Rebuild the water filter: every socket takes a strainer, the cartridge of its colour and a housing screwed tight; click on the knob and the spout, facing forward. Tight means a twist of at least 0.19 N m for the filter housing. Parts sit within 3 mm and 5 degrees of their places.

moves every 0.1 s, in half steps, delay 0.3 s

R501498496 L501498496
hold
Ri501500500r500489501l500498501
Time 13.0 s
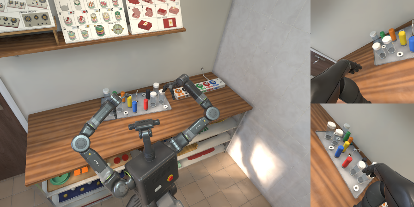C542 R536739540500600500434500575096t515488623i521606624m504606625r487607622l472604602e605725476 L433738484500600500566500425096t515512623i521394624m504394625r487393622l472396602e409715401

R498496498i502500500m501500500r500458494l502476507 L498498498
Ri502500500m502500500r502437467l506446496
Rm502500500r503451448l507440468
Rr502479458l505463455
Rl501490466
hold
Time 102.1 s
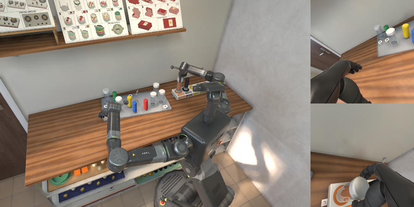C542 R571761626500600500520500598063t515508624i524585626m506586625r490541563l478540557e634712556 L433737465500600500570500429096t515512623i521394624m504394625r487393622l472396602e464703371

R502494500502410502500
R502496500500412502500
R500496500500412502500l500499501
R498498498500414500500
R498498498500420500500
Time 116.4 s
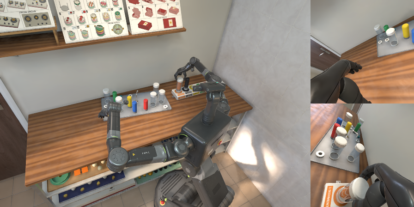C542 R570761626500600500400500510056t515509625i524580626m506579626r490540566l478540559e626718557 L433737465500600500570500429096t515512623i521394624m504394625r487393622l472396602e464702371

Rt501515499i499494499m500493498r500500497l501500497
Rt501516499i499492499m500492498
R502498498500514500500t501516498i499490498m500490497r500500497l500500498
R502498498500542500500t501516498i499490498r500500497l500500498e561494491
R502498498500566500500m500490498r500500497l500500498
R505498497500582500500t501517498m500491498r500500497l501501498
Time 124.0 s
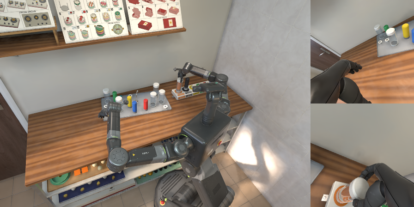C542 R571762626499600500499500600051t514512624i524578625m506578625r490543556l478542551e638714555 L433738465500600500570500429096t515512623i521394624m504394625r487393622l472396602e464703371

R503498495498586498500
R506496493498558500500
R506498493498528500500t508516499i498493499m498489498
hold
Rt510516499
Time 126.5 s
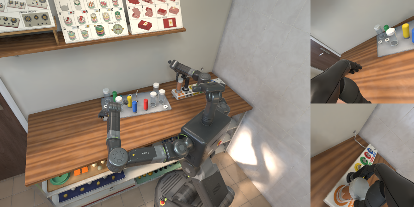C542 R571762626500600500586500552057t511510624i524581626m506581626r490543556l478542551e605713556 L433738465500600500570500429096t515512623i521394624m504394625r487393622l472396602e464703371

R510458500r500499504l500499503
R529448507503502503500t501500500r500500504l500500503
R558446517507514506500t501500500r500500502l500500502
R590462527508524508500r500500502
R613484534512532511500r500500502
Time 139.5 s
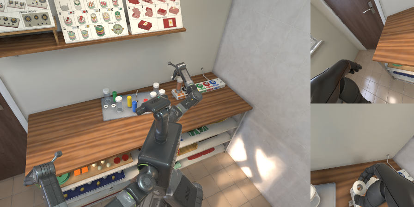C542 R555750618474596509532500595033t515521624i524569626m507568625r490543556l478542551e583727518 L372738359501600500595499470096t515512623i521394624m504394625r487393622l472396602e442703290

B452456501
B452455501
B456459500
B460463500
B465468500
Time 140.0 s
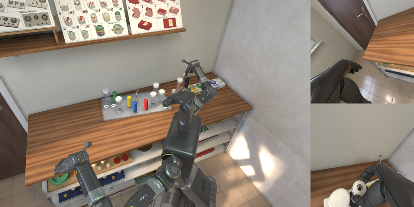C542 R586751633474596509532500595033t515521624i524569626m507568625r490543556l478542551e612727532 L403737374500600500595500470096t515512623i521394624m504394625r487393622l472396602e471703304

B473475501
B483484500
B492493500
hold
hold
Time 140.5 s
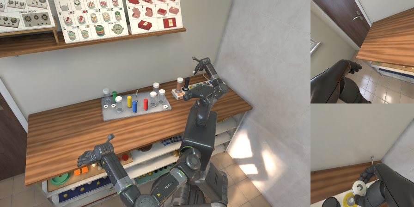C542 R609751644473596509532500595033t515521624i524569626m507568625r490543556l478542551e636727544 L427737385500600500596500470096t515512623i521394624m504394625r487393622l472396602e496703316

R498498498
R504502501500500500500
hold
hold
hold
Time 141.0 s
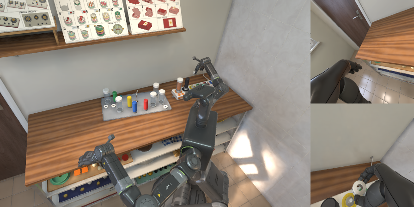C542 R609750644474596509532500595033t515521624i524569626m507568625r490543556l478542551e639727545 L426738385500600500596500470096t515512623i521394624m504394625r487393622l472396602e498703317

hold
hold
hold
R498520500
R498546500
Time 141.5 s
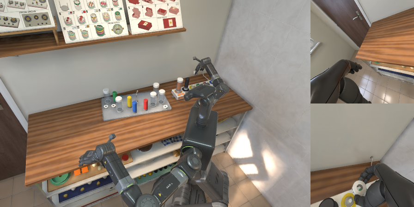C542 R610751644474596509532500595033t515521624i524569626m507568625r490543556l478542551e639727545 L427737385500600500595500470096t515512623i521394624m504394625r487393622l472396602e498703317

R498580498
R498600498
R499610496
R500600498t502515497i499491498e502530490
R500578498t502517496m499494498e497530497
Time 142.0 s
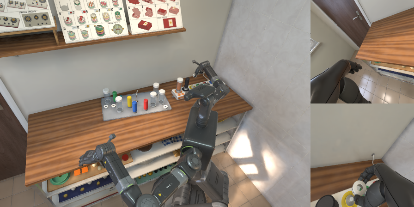C542 R610762644474596509532500595033t515521624i524569626m507568625r490543556l478542551e640729543 L427737385500600500595500470096t515512623i521394624m504394625r487393622l472396602e498703317

R498554498500502500500t503519495i499489497m499493498e497522497
R498526498t502519496e498510500
hold
Rt502518496
hold
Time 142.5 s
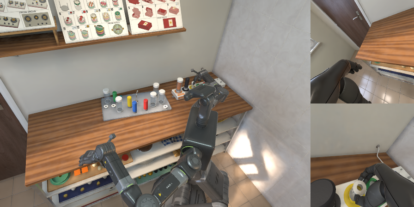C542 R610783644474596509533500595032t515522624i524569626m506568625r490543556l478542551e641736541 L427737385500600500595500470096t515512623i521394624m504394625r487393622l472396602e498703317

hold
R497506497
R497516497
R498526498
R498530498
R498532498
R498530500
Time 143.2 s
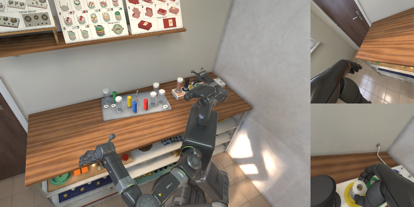C542 R610785644474596509533500595032t515522624i524569626m506568625r490543556l478542551e640736541 L427737385500600500596500470096t515512623i521394624m504394625r487393622l472396602e498703317

R498520500
hold
hold
hold
R498502498500496500500t501514497i499492498m500495499
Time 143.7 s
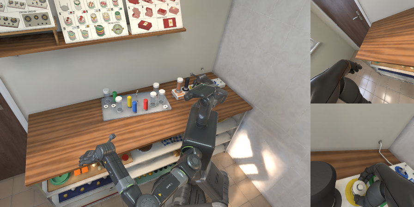C542 R611792644474596509533500594032t515522624i524569626m506568625r490543556l478542551e640738541 L427737385500600500595500470096t515512623i521394624m504394625r487393622l472396602e498703317

R498502498500494500500t500505500i499497500m500498500
R498502500498492500500t500499500i500501500m500501500
R496502499498492500500t500499500i500501500
R496500499498492500500t500499499i500502499m500503500
R496496499500494502500t500499500i500503500m500503501
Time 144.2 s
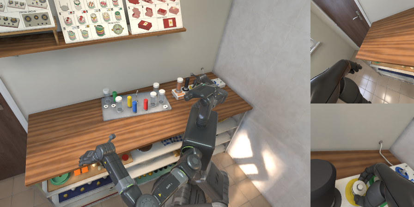C542 R611792644474596509531499595033t515521625i524569626m506568625r490543556l478542551e640738541 L427737385500600500595500470096t515512623i521394624m504394625r487393622l472396602e498703317

R496476499500496502500t500495500i500507500m500508501r500499501l500499501
R497448497500498500500t500493500i500509500m500511501r500499502l500500503
R489412493t500495500m500508500r500498506l500499504
R481386492t500498500i500503500r500499504
R468370487500498498500r500499507l501497504e503468507
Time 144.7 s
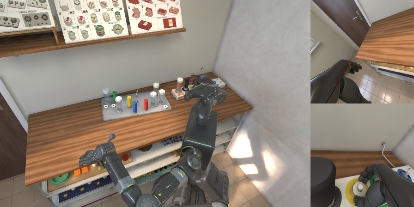C542 R611792644473596507526500597039t515518624i524573625m506571625r490543556l478542551e640738541 L427737385500600500595500470096t515512623i521394624m504394625r487393622l472396602e498703317

R457364482498496498500l501498503e495470511
R436372473498496498500r500499503l501499503
R417388467499496496500r500500502
R391418455497494493500r500500501
R375448447497494493500l500500501
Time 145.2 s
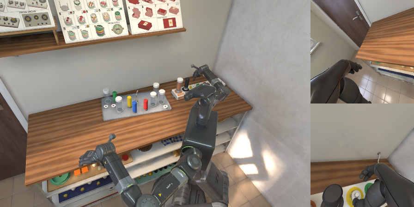C542 R606765641474596507524500597053t515513624i524580625m506580625r490540564l478539558e641731542 L427737385500600500596500470096t515512623i521394624m504394625r487393622l472396602e498703317

R363472442497494493500
R361482442497492493500
R359492442497492493500e450486540
R363500442497494493500e442488540
R365510443499494494500e435486541
